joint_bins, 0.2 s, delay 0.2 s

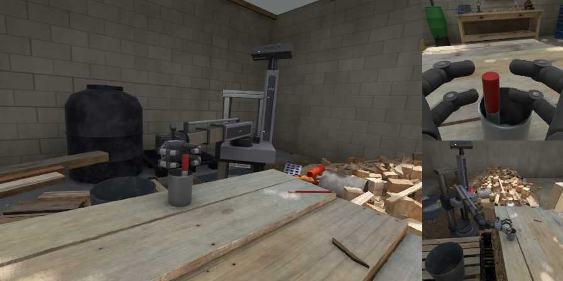R joints 23 121 133 90 -59 1, 925 -143 808, 81 59 1, 59 -81 -2, 34, tips 18 -25 131, 18 25 131, -18 25 130, -18 -25 131. Torso joints 477. Camera 1498 17 974, -97 -15 -18, -16 99 5

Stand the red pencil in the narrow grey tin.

128 128 128 131 128 127 70 128 128 128 128 128 128 128 128 128 128 128 128 144
